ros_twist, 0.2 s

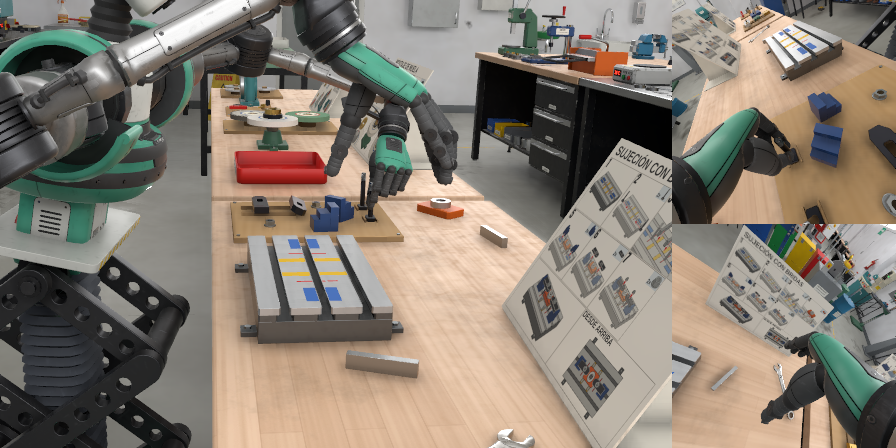R 467 -400 258, 0 1 -100, 100 0 0, 96, tips 15 -12 123, 21 106 124, 4 106 125, -13 107 122, -28 104 102. L 493 314 40, -25 -3 -97, -15 99 0, 0, tips 15 -37 124, 16 -57 126, 6 -44 67, -10 -40 59, -21 -39 54. Base. Camera 403 -1261 437, 1 96 -27, 100 0 4

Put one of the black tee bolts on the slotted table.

right_twist: {linear: {x: 0.000, y: 0.000, z: 0.000}, angular: {x: 0.00, y: 0.00, z: 0.00}}
right_gripper: {position: 0.096}
right_thumb: {thumb_x: 0.000, thumb_y: 0.000, thumb_z: 0.000}
right_index: {index_x: 0.000, index_y: 0.000, index_z: 0.000}
right_middle: {middle_x: 0.000, middle_y: 0.000, middle_z: 0.000}
right_ring: {ring_x: 0.000, ring_y: 0.000, ring_z: 0.000}
right_little: {little_x: 0.000, little_y: 0.000, little_z: 0.000}
left_twist: {linear: {x: 0.004, y: -0.001, z: 0.053}, angular: {x: 0.00, y: 0.00, z: 0.00}}
left_gripper: {position: 0.000}
left_thumb: {thumb_x: 0.000, thumb_y: 0.000, thumb_z: 0.000}
left_index: {index_x: 0.001, index_y: 0.003, index_z: -0.006}
left_middle: {middle_x: 0.000, middle_y: 0.000, middle_z: -0.008}
left_ring: {ring_x: 0.000, ring_y: -0.004, ring_z: -0.007}
left_little: {little_x: 0.000, little_y: -0.005, little_z: -0.005}
cmd_vel: {linear: {x: 0.000, y: 0.000}, angular: {z: 0.00}}
